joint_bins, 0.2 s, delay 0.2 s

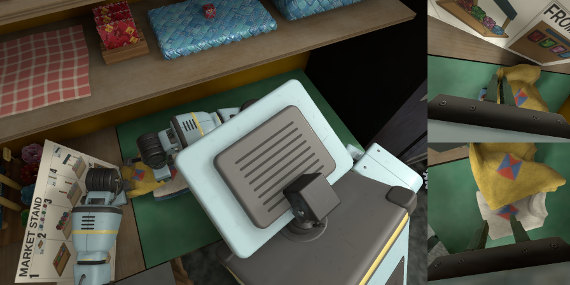R joints 125 -8 -90 62 88 -93 3, 550 95 145, 12 -5 -99, 91 -40 13, 45. L joints 105 40 -68 88 -105 93 109, 604 241 98, 15 -7 -99, 89 -42 17, 7. Torso joints 374. Base. Camera 127 216 980, 40 -33 -86, -70 -72 -4

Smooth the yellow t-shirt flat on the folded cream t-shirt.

125 127 128 127 125 135 127 104 128 128 128 128 128 128 128 16 128 128 128 128
